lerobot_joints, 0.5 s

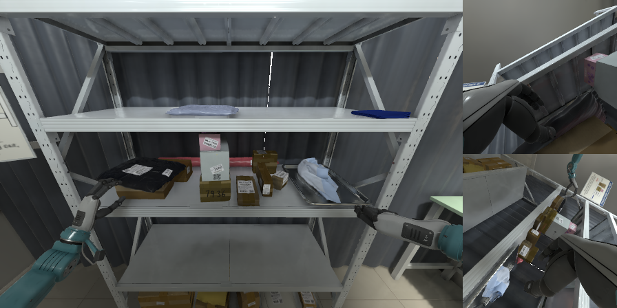R joints 14 23 36 125 67 -77 -105, 486 -398 112, 93 -25 -26, 26 97 0, 32, tips 15 14 125, 15 79 125, 7 43 74. L joints 19 43 -10 79 22 40 28, 593 395 101, 96 -29 0, 0 0 -100, 50, tips 15 -14 124, 21 -79 125, 4 -80 125. Torso joints 379. Base. Head 0 22. Camera 138 0 424, 93 0 -37, 0 -100 0
{"right_j1.pos": 14.1, "right_j2.pos": 23.0, "right_j3.pos": 35.7, "right_j4.pos": 125.1, "right_j5.pos": 67.0, "right_j6.pos": -76.8, "right_j7.pos": -105.3, "right_grip.pos": 33, "right_thumb_x.pos": 14.7, "right_thumb_y.pos": 14.2, "right_thumb_z.pos": 124.7, "right_index_x.pos": 15.3, "right_index_y.pos": 78.9, "right_index_z.pos": 125.3, "right_middle_x.pos": 6.6, "right_middle_y.pos": 43.2, "right_middle_z.pos": 73.7, "left_j1.pos": 19.2, "left_j2.pos": 42.9, "left_j3.pos": -9.7, "left_j4.pos": 78.6, "left_j5.pos": 21.9, "left_j6.pos": 40.2, "left_j7.pos": 27.5, "left_grip.pos": 52, "left_thumb_x.pos": 15.2, "left_thumb_y.pos": -14.3, "left_thumb_z.pos": 124.5, "left_index_x.pos": 21.0, "left_index_y.pos": -79.0, "left_index_z.pos": 125.4, "left_middle_x.pos": 4.0, "left_middle_y.pos": -79.7, "left_middle_z.pos": 125.1, "t1.pos": 378.9, "forward.pos": 0.0, "left.pos": 0.0, "turn_left.pos": 0.0, "pan.pos": 0.1, "tilt.pos": 21.7}

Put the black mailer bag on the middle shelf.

{"right_j1.pos": 14.1, "right_j2.pos": 23.0, "right_j3.pos": 35.7, "right_j4.pos": 125.2, "right_j5.pos": 67.0, "right_j6.pos": -76.8, "right_j7.pos": -105.2, "right_grip.pos": 33, "right_thumb_x.pos": 14.8, "right_thumb_y.pos": 14.2, "right_thumb_z.pos": 124.7, "right_index_x.pos": 15.3, "right_index_y.pos": 79.1, "right_index_z.pos": 125.3, "right_middle_x.pos": 6.6, "right_middle_y.pos": 43.2, "right_middle_z.pos": 73.9, "left_j1.pos": 34.4, "left_j2.pos": 37.8, "left_j3.pos": -18.5, "left_j4.pos": 62.6, "left_j5.pos": 17.4, "left_j6.pos": 43.7, "left_j7.pos": 30.5, "left_grip.pos": 58, "left_thumb_x.pos": 15.2, "left_thumb_y.pos": -11.4, "left_thumb_z.pos": 124.5, "left_index_x.pos": 21.0, "left_index_y.pos": -81.9, "left_index_z.pos": 125.4, "left_middle_x.pos": 4.0, "left_middle_y.pos": -82.6, "left_middle_z.pos": 125.1, "t1.pos": 378.9, "forward.pos": 0.0, "left.pos": 0.0, "turn_left.pos": 0.0, "pan.pos": 0.0, "tilt.pos": 21.8}
